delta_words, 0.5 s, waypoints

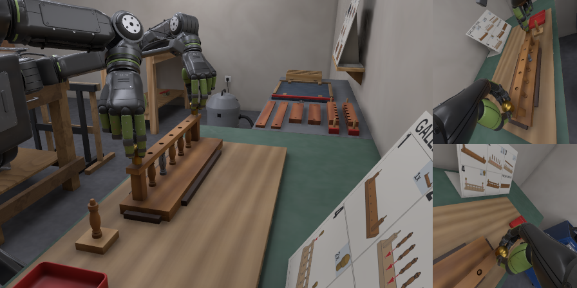R -145 238 605, 0 100 0, 17 0 -99, 18, tips 17 30 124, 24 63 125, 5 63 125, -10 40 61, -21 39 55. L -58 240 936, 0 100 0, -43 0 90, 17, tips 15 -32 123, 25 -65 125, 6 -64 124, -10 -40 61, -21 -39 55. Base. Camera 1243, 0 36 93, 100 0 0

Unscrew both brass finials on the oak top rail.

R up 2 near 1 ccw 57 close 14t498513496i499493498m501493498r500501496l500501497 L up 1 near 1 ccw 56 close 13t502488496i498508498m500506498r500499496l500499496 B500500500
